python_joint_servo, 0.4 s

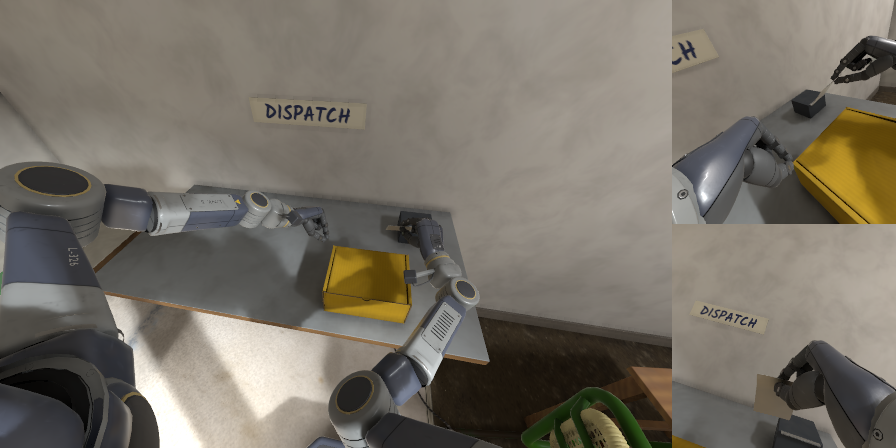R joints -55 48 93 84 54 -54 -83, 651 -88 213, 73 47 -49, 58 -6 81, 0, tips 17 42 123, 18 52 125, 6 45 63, -10 43 56, -22 42 51. L joints 41 98 -124 76 -10 17 135, 611 137 176, 2 -42 -91, -89 41 -20, 0, tips 15 -39 124, 17 -51 125, 7 -44 68, -10 -41 60, -21 -41 54. Torso joints 619. Base. Head 10 42. Camera 117 16 687, 73 13 -67, 17 -98 0
right.servo_j([-0.951, 0.831, 1.621, 1.466, 0.938, -0.945, -1.455])
right.gripper.move(0.000)
right.move_thumb(0.017, 0.042, 0.123)
right.move_index(0.018, 0.052, 0.125)
right.move_middle(0.006, 0.045, 0.063)
right.move_ring(-0.010, 0.043, 0.056)
right.move_little(-0.022, 0.042, 0.051)
left.servo_j([0.718, 1.713, -2.161, 1.328, -0.182, 0.302, 2.357])
left.gripper.move(0.000)
left.move_thumb(0.015, -0.039, 0.124)
left.move_index(0.017, -0.051, 0.125)
left.move_middle(0.007, -0.044, 0.068)
left.move_ring(-0.010, -0.041, 0.060)
left.move_little(-0.021, -0.041, 0.054)
torso.move(0.619)
base.move(0.000, 0.000, 0.000)
head.move(0.175, 0.735)

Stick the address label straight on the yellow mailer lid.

right.servo_j([-1.239, 0.827, 1.796, 1.624, 1.016, -0.885, -1.489])
right.move_thumb(0.019, 0.052, 0.119)
right.move_index(0.019, 0.039, 0.120)
left.servo_j([0.718, 1.716, -2.161, 1.329, -0.181, 0.302, 2.359])
left.move_thumb(0.015, -0.041, 0.123)
left.move_index(0.018, -0.047, 0.124)
left.move_ring(-0.010, -0.042, 0.060)
left.move_little(-0.020, -0.040, 0.055)
torso.move(0.618)
